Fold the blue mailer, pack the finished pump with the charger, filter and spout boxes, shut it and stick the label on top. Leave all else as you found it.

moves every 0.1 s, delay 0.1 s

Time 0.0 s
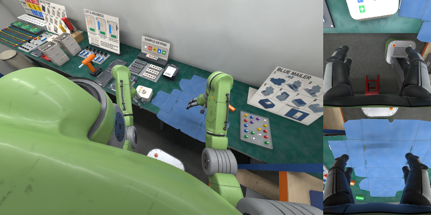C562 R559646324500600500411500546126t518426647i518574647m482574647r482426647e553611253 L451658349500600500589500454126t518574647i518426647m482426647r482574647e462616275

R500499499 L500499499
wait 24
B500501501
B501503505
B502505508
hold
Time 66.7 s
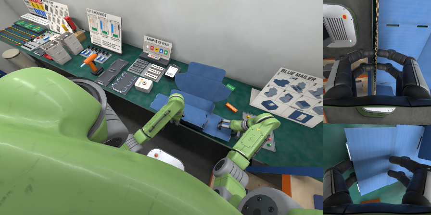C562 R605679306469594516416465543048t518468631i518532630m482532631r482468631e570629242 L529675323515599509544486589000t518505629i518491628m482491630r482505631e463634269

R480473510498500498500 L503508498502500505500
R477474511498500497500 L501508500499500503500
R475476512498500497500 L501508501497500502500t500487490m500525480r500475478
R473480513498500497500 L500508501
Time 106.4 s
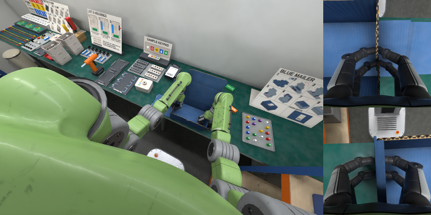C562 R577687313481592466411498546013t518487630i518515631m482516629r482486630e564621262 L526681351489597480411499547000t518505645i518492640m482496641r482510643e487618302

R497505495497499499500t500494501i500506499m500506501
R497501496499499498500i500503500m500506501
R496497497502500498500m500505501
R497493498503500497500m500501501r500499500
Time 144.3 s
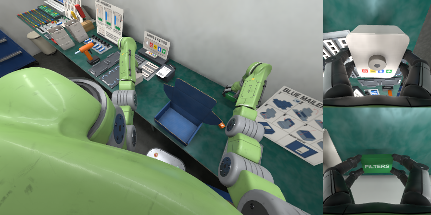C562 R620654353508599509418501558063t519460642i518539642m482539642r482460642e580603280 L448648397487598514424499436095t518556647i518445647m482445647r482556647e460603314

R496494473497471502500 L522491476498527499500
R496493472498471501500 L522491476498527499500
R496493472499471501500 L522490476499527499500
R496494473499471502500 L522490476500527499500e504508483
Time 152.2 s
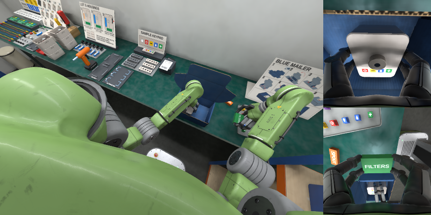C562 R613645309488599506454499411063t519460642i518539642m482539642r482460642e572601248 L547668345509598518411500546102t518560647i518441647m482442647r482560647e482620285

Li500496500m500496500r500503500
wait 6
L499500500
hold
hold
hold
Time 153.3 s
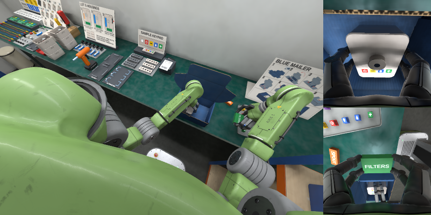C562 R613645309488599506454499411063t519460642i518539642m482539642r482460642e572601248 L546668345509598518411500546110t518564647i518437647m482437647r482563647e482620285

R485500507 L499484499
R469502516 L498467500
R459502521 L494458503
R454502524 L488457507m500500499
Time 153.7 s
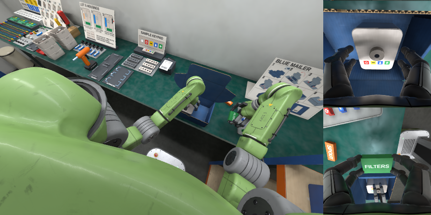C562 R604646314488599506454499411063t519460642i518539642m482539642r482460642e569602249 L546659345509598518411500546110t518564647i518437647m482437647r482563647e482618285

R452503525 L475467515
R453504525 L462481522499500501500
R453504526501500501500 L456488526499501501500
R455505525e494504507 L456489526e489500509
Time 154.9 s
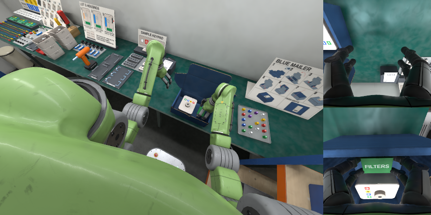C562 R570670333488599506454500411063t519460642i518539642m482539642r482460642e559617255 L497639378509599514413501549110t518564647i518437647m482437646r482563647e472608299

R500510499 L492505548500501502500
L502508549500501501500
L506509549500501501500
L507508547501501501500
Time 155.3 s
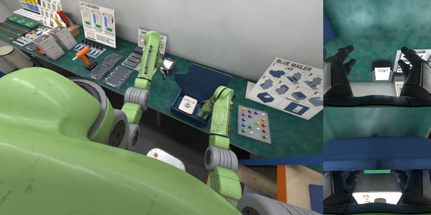C562 R571674333488599506454500411063t519460642i518539642m482539642r482460642e559619254 L494642399508599511414501551110t518564647i518437647m482437646r482563647e473603316

R500499499 L506506538
L505504527502500500500
L503502514
hold
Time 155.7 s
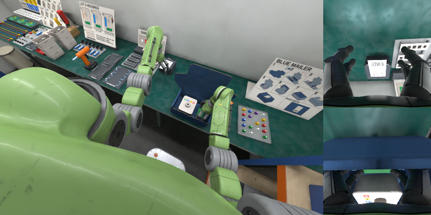C562 R570674332488599506454500411063t519460642i518539642m482539642r482460642e558619253 L496645414507599510414501552110t518564647i518437647m482437646r482563647e476596332

hold
hold
hold
L501499499
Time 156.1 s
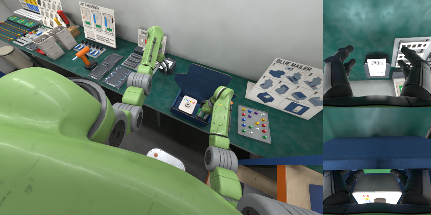C562 R570674333488599506454500411063t519460642i518539642m482539642r482460642e558619254 L496645415507599512414500551110t518564647i518437647m482437646r482563647e476596332

L502499499
R500499500
L501498498
hold
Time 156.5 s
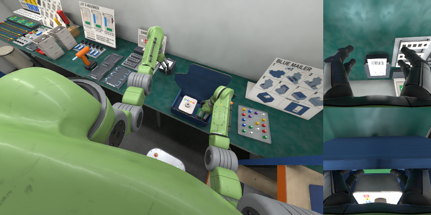C562 R570674333488599506454500411063t519460642i518539642m482539642r482460642e558619254 L496645415507599512414500551110t518564647i518437647m482437646r482563647e476596332

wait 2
Rt500516497i500477495m500477495r500523496
Rt500499500i500499500m500499500r500501500
Rt500499502i500501502m500501502r500499502
Rt500499503i500501503m500501503r500499503
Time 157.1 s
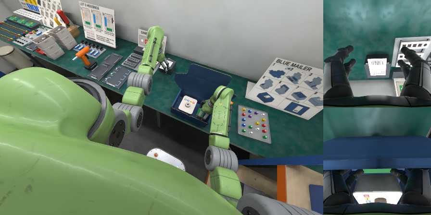C562 R570674333488599506454500411065t519459643i518540643m482540642r482459643e558619254 L496645415507599512414500551110t518564647i518437647m482437646r482563647e476596332

Rt500499503i500501504m500501504r500499504
Rt500498502i500502503m500501504r500499503
Rt500496501i500504501m500505502r500497501
Ri500504500r500497500
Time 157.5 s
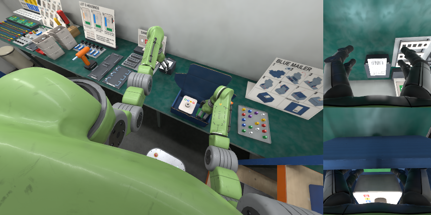C562 R570674333488599506454500411071t519456646i518543647m482543647r482456647e558619254 L496645415507599512414500551110t518564647i518437647m482437646r482563647e476596332

Rr500497500
Ri500502500
hold
Rt500499500
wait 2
R500485499 Lt500494499i500504499m500506500r500495499
R500468499 Lt500489499i500510499m500512500r500490499
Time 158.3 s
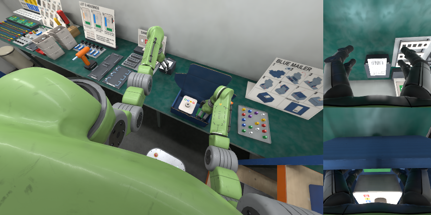C562 R570674333488599506454500411078t519453646i518547647m482547647r482453647e558619254 L496645415507599512414500551110t518564647i518437647m482437646r482563647e476596332

R500457498 Lt500489500i500511500m500513501r500489500
R500454497500501500500 Lt500492500i500505500m500506500r500494500
R498460491500510500500 Lt500495500i500506500m500504500r500494500
R496471484500520499500 Lt500500501i500512500m500511500r500488500
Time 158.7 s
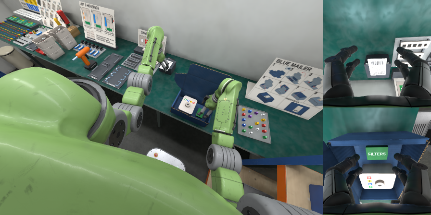C562 R570657333488599508454501411078t519453646i518547647m482547647r482453647e559612255 L496645415507599512414500551089t518552647i518447647m482449647r482553646e476596332

R495483479500527498500 Lt500505500i500502500m500502500r500498500
R495491477501531499500 Lt501500500i500499500r500501500
R495496476502532499500 Lt500497499i500497500
R495497476502531499500
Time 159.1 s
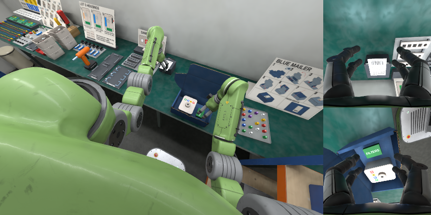C562 R569648325494599513424504435078t519453646i518547647m482547647r482453647e556613246 L496645415507599512414500551085t518553647i518452647m482453647r482548646e476596332

R494497476503531500500
R494497476503532501500
R494496476504532501500
R495496476505532501500
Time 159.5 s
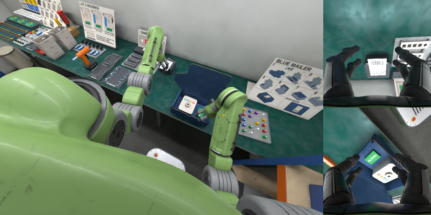C562 R567646315502598519403506477078t519453646i518547647m482547647r482453647e553619235 L496645415507599512414500551082t518549646i518451647m482452647r482549646e476596332

R495497476505531502500
R495497477506530503500
R495497479506528503500
R496498482505524502500
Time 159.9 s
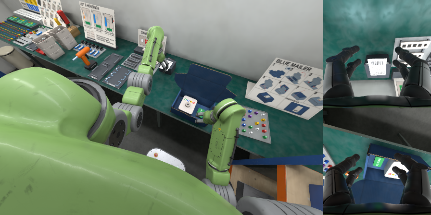C562 R564644306510596526403503524078t519453646i518547647m482547647r482453647e550624224 L496645415507599512414500551082t518549646i518451647m482452647r482549646e476596333

R497499488503514501500
R499500495500505501500
hold
hold
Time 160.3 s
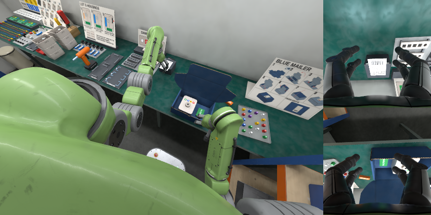C562 R563643301514595528411500546078t519453646i518547647m482547647r482453647e550626219 L496645415507599512414500551082t518549646i518451647m482452647r482549646e476596333

R500499499
hold
hold
L499499498
hold
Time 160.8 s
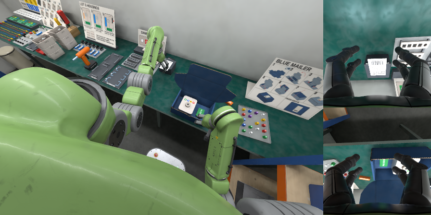C562 R563643301514595527411500546078t519453646i518547647m482547647r482453647e550625219 L496645415507599512414500551082t518549646i518451647m482452647r482549646e476596333

hold
hold
B503502498
B510508492
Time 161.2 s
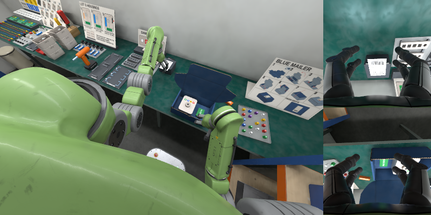C562 R563643301514595527411500546078t519453646i518547647m482547647r482453647e550625220 L496645415507599512414500551082t518549646i518451647m482452647r482549646e476596332

B521517484
B532525476
B541530469
B546534465
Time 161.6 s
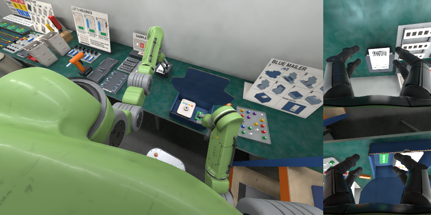C562 R563643303514595528411499546078t519453646i518547647m482547647r482453647e550626220 L496644416507599513414500551082t518549646i518451647m482452647r482549646e475596332

B548536464
B547535465
B542531468
B535526473
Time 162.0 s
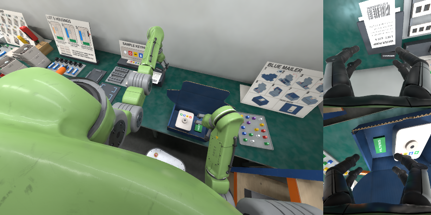C562 R564644301514595527411500546078t519453646i518547647m482547647r482453647e551625216 L496645414507599512414500551082t518549646i518451647m482452647r482549646e476596328

R501499496501500500500 B526519480
B515512488
hold
hold
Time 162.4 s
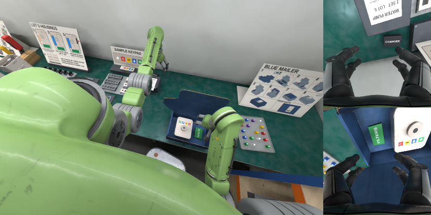C562 R563644300514595527411500546078t519453646i518547647m482547647r482453647e550625216 L496645413507599512414500551082t518549646i518451647m482452647r482549646e476596330

hold
hold
hold
hold
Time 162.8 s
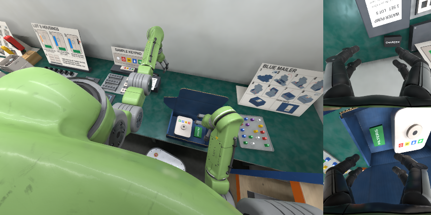C562 R563643302514595528411500546078t519453646i518547647m482547647r482453647e550626220 L496644415507599512414500551082t518549646i518451647m482452647r482549646e476596334

hold
L500498498500501500500
hold
hold
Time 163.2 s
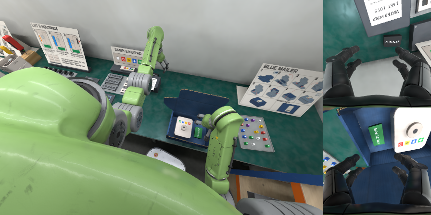C562 R563644301514595527411500546078t519453646i518547647m482547647r482453647e550626219 L496645415507599512415500552082t518549646i518451647m482452647r482549646e476596332

L489505509500497500500
L477514519500494500500
L474524522500493500500
L476532519501494500500
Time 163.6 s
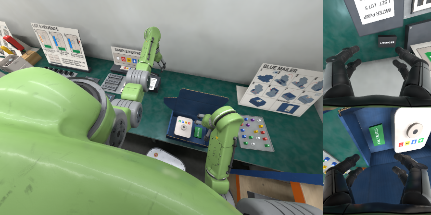C562 R563644302514595527411500546078t519453646i518547647m482547647r482453647e550626220 L490649420506599511412500547082t518549646i518451647m482452647r482549646e474594336

L486532510
L495527502
L500515499
L501504498501499500500
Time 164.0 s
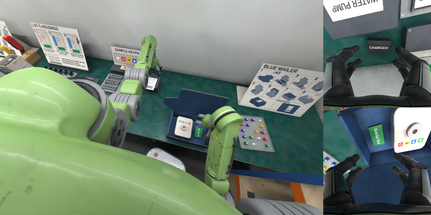C562 R564644301514595527411500546078t519453646i518547647m482547647r482453647e550626219 L485662424506599512410500544082t518549646i518451647m482452647r482549646e472595340

hold
L500499499
L500501499
L500513498
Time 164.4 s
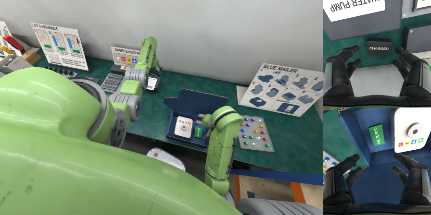C562 R563644301514595527411500546078t519453646i518547647m482547647r482453647e550626219 L485663424506599512410500543082t518549646i518451647m482452647r482549646e472596340

L500525497
L500526498
L499521498
L500511499
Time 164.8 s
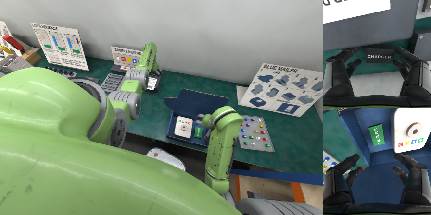C562 R563644301514595527411500546078t519453646i518547647m482547647r482453647e550626219 L485673424506599512410500543082t518549646i518451647m482452647r482549646e472597340

L500503498
hold
L500500498
hold
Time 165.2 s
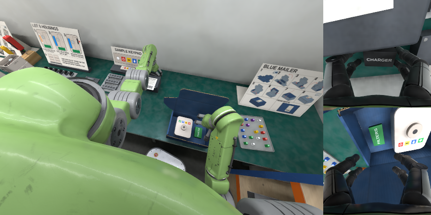C562 R563644301514595527411500546078t519453646i518547647m482547647r482453647e550626220 L485675424506599512410500543082t518549646i518451646m482452647r482549646e472598341

Lt500496500i500503500m500503500r500497500
Lt500491495i500509495m500508495r500491495
Lt500488490i500512490m500512490r500487490
Lt500490491i500508493m500507493r500492494
Lt500495498i500503501m500503501r500497501
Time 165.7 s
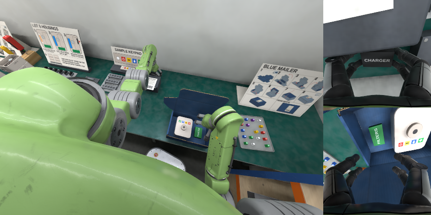C562 R563644301514595527411500546078t519453646i518547647m482547647r482453647e550626219 L485675424506599512410500543067t518541642i518458642m482459642r482542642e472598341

Lt500493503i500511503m500510503r500490503
Lt500489503i500520501m500519501r500483501
Lt500487500i500523498m500522498r500480498
Lt500486498i500521497
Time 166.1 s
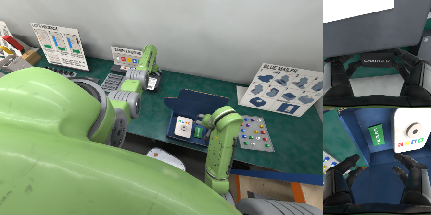C562 R563644301514595527411500546078t519453646i518547647m482547647r482453647e550626219 L485675424506599512410500543065t518540642i518459643m482459643r482541643e472598341

hold
Lm500519496r500479496
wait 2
L500483498
L500466498
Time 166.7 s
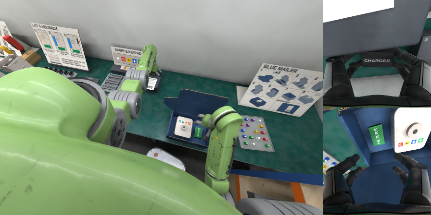C562 R563644301514595527411500546078t519453646i518547647m482547647r482453647e550626219 L485675424506599512410500543064t518540643i518460643m482460643r482541643e472598341

L501455498
L501451496500503500500
L504454489499510501500
L506463482498518502500
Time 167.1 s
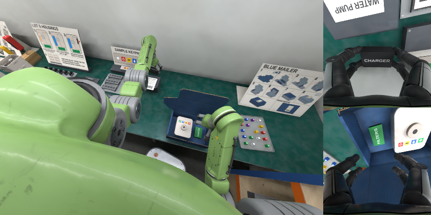C562 R563644301514595527411500546078t519453646i518547647m482547647r482453647e550626219 L485658424506599513410500545064t518540643i518460643m482460643r482541643e471596338

L508477477498523502500
L509489474498526501500
L509495473498528501500
L509496474498528501500
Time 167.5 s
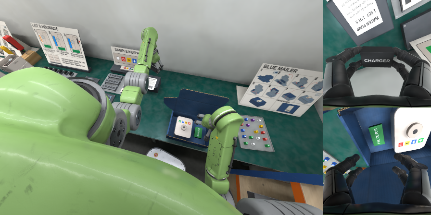C562 R563644301514595527411500546078t519453646i518547647m482547647r482453647e550626219 L488647415508599510429499571064t518540643i518460643m482460643r482541643e472597333

L510496474498528501500
L510495473498528500500e503508488
L510495473498528500500e502509488
L510495473499528500500
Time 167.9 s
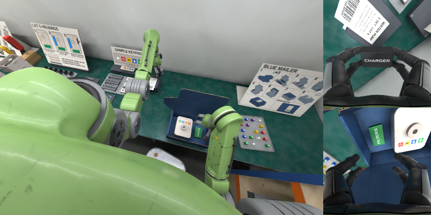C562 R563643301514595527411500546078t519453646i518547647m482547647r482453647e550626220 L493645404509599504464499593064t518540643i518460643m482460643r482541643e473601327

L510495473499528499500
L509496473498528499500
L509496474499528499500
Re500501501 L509496474499527498500e501494485
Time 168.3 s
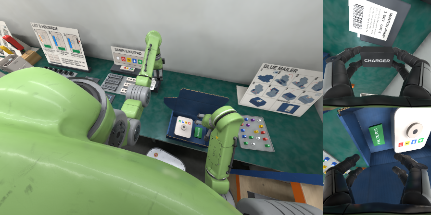C562 R563643301514595527411500546078t519453646i518547647m482547647r482453647e550626220 L497643392511599499505500600064t518540643i518460643m482460643r482541643e474603320

L509496475499526498500
L508496478499523498500
L505498487499513499500
hold
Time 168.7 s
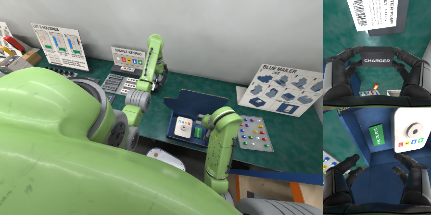C562 R563645302514595527411500546078t519453646i518547647m482547647r482453647e550627220 L501643382512599495543500591064t518540643i518460643m482460643r482541643e474604314

hold
hold
hold
hold
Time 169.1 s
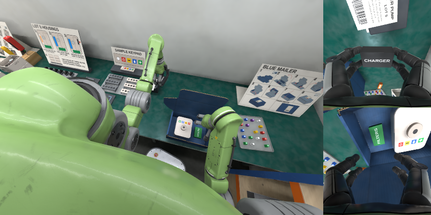C562 R564645302514595527411500546078t519453646i518547647m482547647r482453647e550627220 L501643381512599494546500589064t518540643i518460643m482460643r482541643e475603314

B497498502
B490492508
B479484516
B469476523
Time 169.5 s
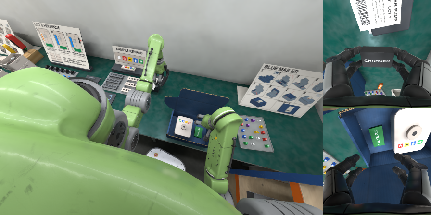C562 R564645300514595527411500546078t519453646i518547647m482547647r482453647e550627218 L501644380512599493546501589064t518540643i518460643m482460643r482541643e475603313

B460469529
B455465533
B453463534
B454463534
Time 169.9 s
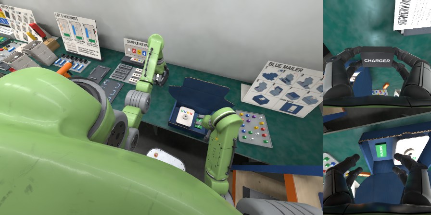C562 R564644301514595528411500546078t519453646i518547647m482547647r482453647e550627222 L501643381512599494546500589064t518540643i518460643m482460643r482541643e476603317

B456465533
B463471528
B471477522
B481485514
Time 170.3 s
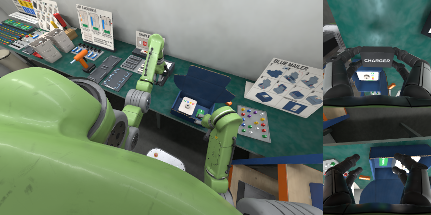C562 R564644302514595528411499546078t519453646i518547647m482547647r482453647e549627223 L501643382512599494545500589064t518540643i518460643m482460643r482541643e475603318

B491494506
hold
hold
hold
